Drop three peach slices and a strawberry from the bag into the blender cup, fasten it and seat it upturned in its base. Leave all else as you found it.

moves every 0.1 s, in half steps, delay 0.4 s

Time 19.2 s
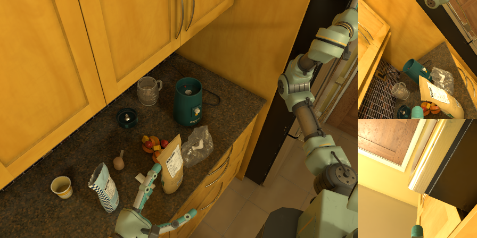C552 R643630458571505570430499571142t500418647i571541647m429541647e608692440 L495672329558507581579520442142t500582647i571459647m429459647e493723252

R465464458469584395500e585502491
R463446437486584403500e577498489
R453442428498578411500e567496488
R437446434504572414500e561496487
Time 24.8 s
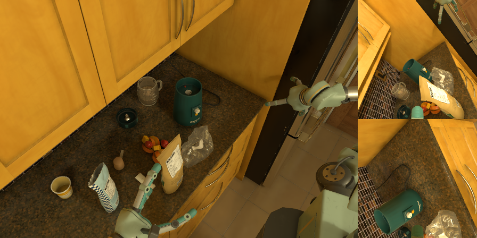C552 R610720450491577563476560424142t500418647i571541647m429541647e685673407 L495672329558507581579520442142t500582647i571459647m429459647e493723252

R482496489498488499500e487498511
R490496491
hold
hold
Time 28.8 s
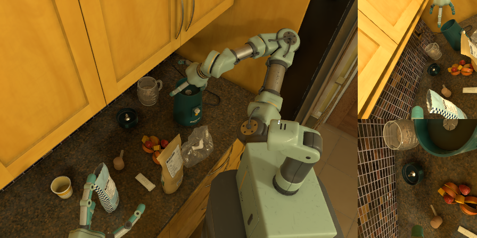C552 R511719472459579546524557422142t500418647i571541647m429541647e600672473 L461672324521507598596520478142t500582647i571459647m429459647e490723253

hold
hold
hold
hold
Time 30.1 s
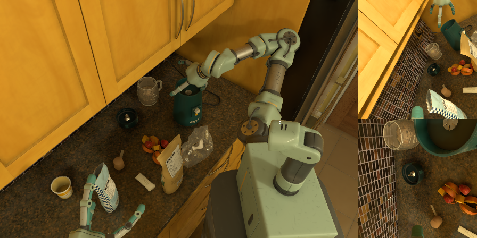C552 R510719472459579546524557422142t500418647i571541647m429541647e600672473 L461672324521507598596520478142t500582647i571459647m429459647e490723253

R470544480509428473500t500505500i490494500m510494500
R467546477509426471500t500505500i490494500m510494500
R467548475509426471500t500507500i490494500m510494500
R464552470509426471500t500508500i490494500m510494500
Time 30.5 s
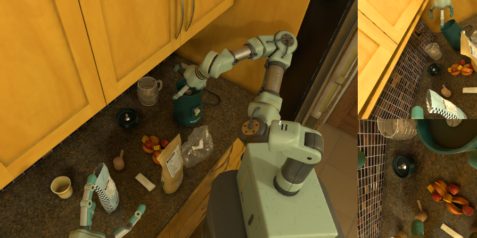C552 R508723471457582538545556430120t500432647i559534647m441534647e598677476 L461672324521507598596520478142t500582647i571459647m429459647e490723253

R461556465509428471500t500508500i490494498m510494498
R457562458511426472500t500508500i490494494m510494494
R454568453512426470500t500509500i490494489m510494489
R450572446514426471500t500509500i495497494m505497494
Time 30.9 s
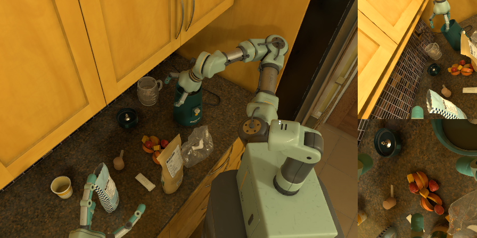C552 R502731468458587525576549457096t500439647i547527647m453527647e592684479 L461672324521507598596520478142t500582647i571459647m429459647e490723253

R448576439514426471500t500512494i496498494m504498494
R449578435513426472500t500512490i497499496m503499496
R451578434513426472500t500510490i499500500m501500500
R457574435513426472500t500508498i493496496m507496496
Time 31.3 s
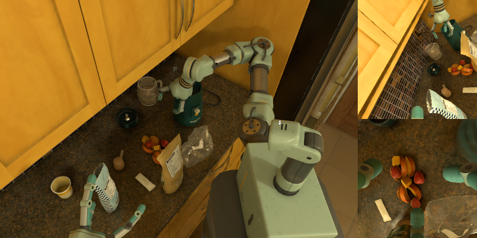C552 R495741462465593514593536494068t500450647i533519641m467519641e580689483 L461672324521507598596520478142t500582647i571459647m429459647e490723253

R463568437513426472500t500497503i500500499m500500499
R470564439512428470500t500499499
R476558440510428470500t500500495e393562466
R482554442510430470500t500502496e402552464
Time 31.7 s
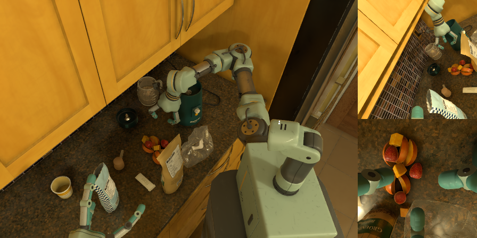C552 R487754452476597509592520534052t500465638i529517635m471517635e561698484 L461672324521507598596520478142t500582647i571459647m429459647e490723253

R488548443510430470500e405548459
R492546444510430468500t500501499
R493544447510430468500
R493544447509430467500
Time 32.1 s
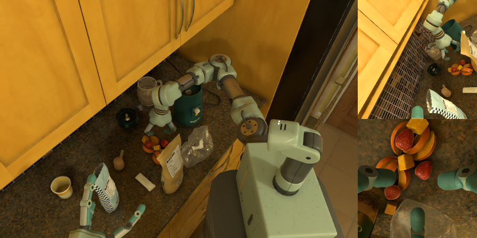C552 R481765443489599507573503569050t500466636i528516634m472517634e544710481 L461672324521507598596520478142t500582647i571459647m429459647e490723253

R493542449508432469500
R496536453507442473500
R497528462506454479500
R500516477504470486500
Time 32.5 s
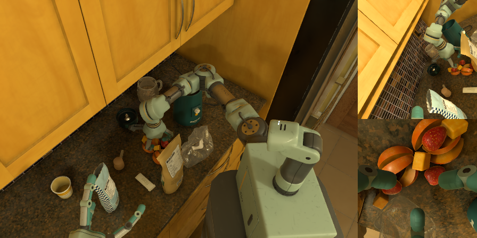C552 R480773434504599511540488591050t500467634i529517634m471517634e530717475 L461672324521507598596520478142t500582647i571459647m429459647e490723253

R501506488
hold
hold
R502498499
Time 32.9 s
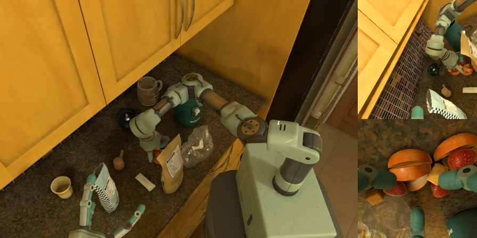C552 R478780427514597518505481598050t500467634i529517634m471517634e519722468 L461672324521507598596520478142t500582647i571459647m429459647e490723253

hold
R500498500501510502500i499499500m501499500
R498496506501524504500t500505498i493496497m507496497
R494496515502544507500t500503499i497498499m503498499
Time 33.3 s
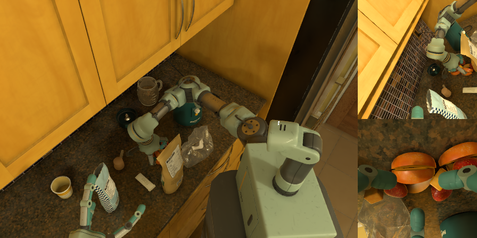C552 R478781426516597520498481598050t500467634i529517634m471517634e517723466 L461672324521507598596520478142t500582647i571459647m429459647e490723253

R492496523504560509500t500504498i494497496m506497496
R489496526504572509500t500509495i488493493m512493493
R489496526503578511500t500497501i499499500m501499500
R490496524503582511500t500498502i505502503m495502503
